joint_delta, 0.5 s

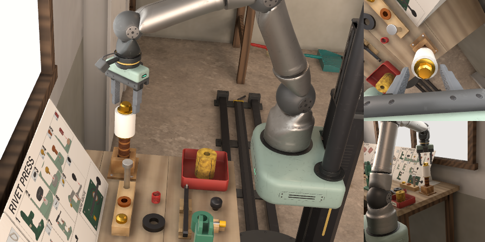R joints -26 21 -5 86 2 73 146, 529 198 219, 0 0 -100, 81 -58 0, 60. Torso joints 421. Camera 417 1569 1064, -2 -84 -54, -100 -2 8

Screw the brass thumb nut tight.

R496464498503497499504500
